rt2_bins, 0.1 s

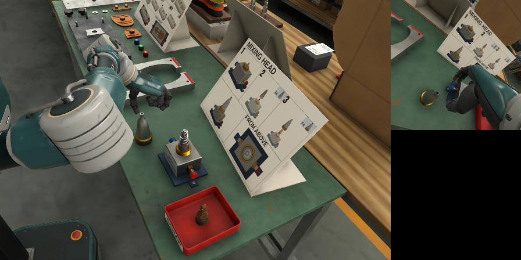R 467 91 160, 0 0 -100, 98 18 0, 58, tips 15 10 124, 24 83 125, 6 83 125, -10 41 66, -22 39 60. Camera 421 -574 723, 20 69 -70, 98 -21 7

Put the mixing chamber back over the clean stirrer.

0 123 133 125 128 128 131 100 128 128 128 128 128 128 128 128 128 128 128 128 128 128 128
